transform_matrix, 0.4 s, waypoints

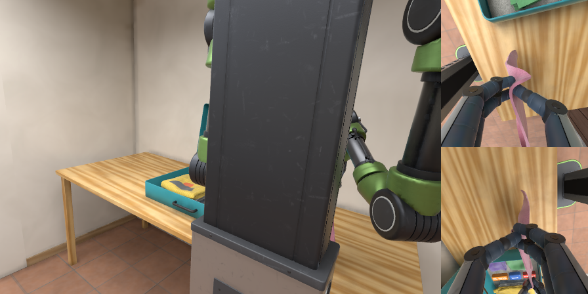R 427 -38 338, 7 4 -100, -99 12 -6, 0, tips 0 1 139, 12 7 145, -12 1 143. L 425 169 291, 1 -13 -99, 95 -30 5, 0, tips 0 4 142, 12 -7 145, -12 -8 145. Base. Camera -512 -159 636, 81 54 -23, 57 -82 6
right matrix: -0.117 -0.991 0.067 0.427 -0.992 0.120 0.041 -0.038 -0.049 -0.062 -0.997 0.338; gripper: 0.000; thumb: 0.000 0.001 0.139; index: 0.012 0.007 0.145; middle: -0.012 0.001 0.143
left matrix: 0.305 0.952 0.011 0.425 0.945 -0.301 -0.131 0.169 -0.122 0.051 -0.991 0.291; gripper: 0.000; thumb: 0.000 0.004 0.142; index: 0.012 -0.007 0.145; middle: -0.012 -0.008 0.145
base: 0.000 0.000 0.000

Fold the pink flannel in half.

right matrix: -0.206 -0.977 0.054 0.410 -0.978 0.207 0.005 -0.049 -0.016 -0.052 -0.999 0.314; thumb: 0.000 0.017 0.129; index: 0.012 -0.014 0.134; middle: -0.012 -0.013 0.135
left matrix: 0.341 0.939 0.029 0.411 0.940 -0.341 -0.001 0.174 0.009 0.028 -1.000 0.308; thumb: 0.000 -0.007 0.137; index: 0.012 0.002 0.140; middle: -0.012 0.004 0.140
